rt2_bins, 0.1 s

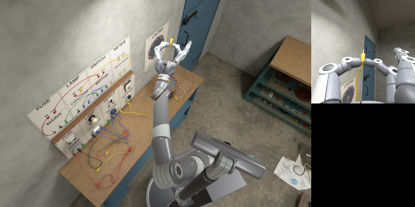R 597 -1 1651, 75 -50 44, -55 -84 0, 5, tips 0 -16 159, 30 94 177, 0 12 161, -30 94 176. Base. Camera -119 443 2381, 47 -26 -85, -38 -92 7

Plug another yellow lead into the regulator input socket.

0 128 128 128 128 128 128 255 128 128 128 128 128 128 128 128 128 128 128 128 128 128 128
